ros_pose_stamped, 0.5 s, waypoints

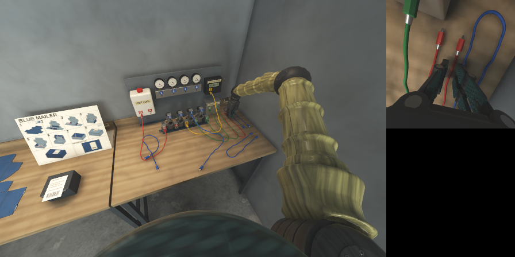R 911 -589 39, 9 0 -100, 9 -100 1, 21. Base. Head -17 44. Camera 129 -25 760, 69 -21 -69, -29 -96 0
pose: {position: {x: 0.9111, y: -0.5893, z: 0.0394}, orientation: {x: 0.998, y: 0.047, z: 0.045, w: 0.002}}
gripper: {position: 0.0207}
base: {forward: 0.0000, left: 0.0000, turn_left: 0.000}
head: {pan: -0.295, tilt: 0.767}

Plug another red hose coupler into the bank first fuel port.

pose: {position: {x: 0.9103, y: -0.5896, z: 0.0187}, orientation: {x: 0.998, y: 0.047, z: 0.043, w: 0.001}}
head: {pan: -0.294, tilt: 0.767}
